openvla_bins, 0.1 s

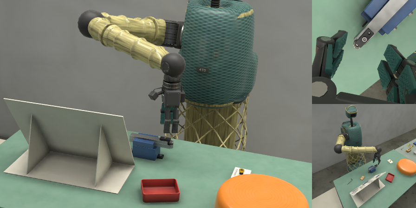R 48 75 1771, -5 92 40, -15 -40 90, 64. Camera 902, 4 -92 -39

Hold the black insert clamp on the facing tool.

129 135 130 128 128 128 54
